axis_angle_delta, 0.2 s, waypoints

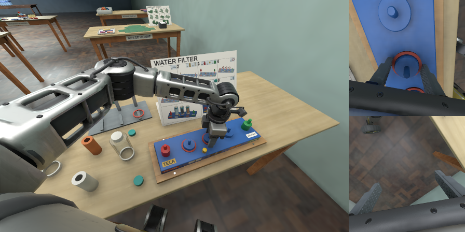R 330 -431 228, 1 0 -100, 100 9 1, 110. L 425 -46 49, 0 0 -100, -98 -18 0, 58. Base. Head 15 46. Camera 118 21 464, 67 18 -72, 26 -97 0

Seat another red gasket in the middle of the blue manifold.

left position: 0.0 0.0 0.0; gripper: 7.2
base: 0.0 0.0 0.0
head: -0.1 0.0
